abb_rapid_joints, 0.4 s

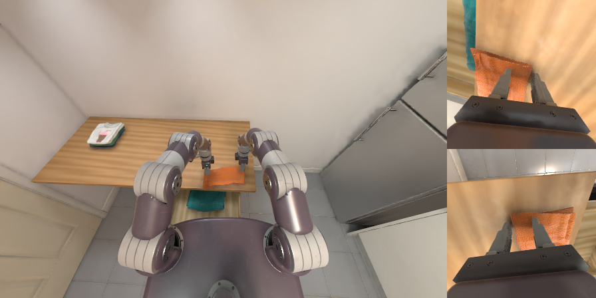R joints -9 65 24 54 1 43 -86, 524 -117 827, -12 -1 -99, -99 -6 12, 44. L joints -11 54 40 52 3 41 -77, 494 100 829, -12 -1 -99, 99 8 -12, 43. Torso joints 786. Base. Head 0 52. Camera 19 0 1655, 61 0 -79, 0 -100 0
T_ROB_R: MoveAbsJ [-8.6,64.9,23.9,54.3,0.9,43.4,-85.8], vmax, fine, tool0;
T_ROB_R: g_MoveTo 43.9;
T_ROB_L: MoveAbsJ [-10.7,54.5,39.6,51.5,2.6,41.0,-76.7], vmax, fine, tool0;
T_ROB_L: g_MoveTo 43.1;
Set_torso [786.3];
Set_base [0.0,0.0,0.0];
Set_head [-0.1,51.9];

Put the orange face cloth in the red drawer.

T_ROB_R: MoveAbsJ [-8.6,66.3,23.7,53.4,0.9,42.9,-85.9], vmax, fine, tool0;
T_ROB_L: MoveAbsJ [-10.7,56.4,39.3,50.4,2.7,40.4,-76.8], vmax, fine, tool0;
Set_base [-0.2,0.1,0.0];
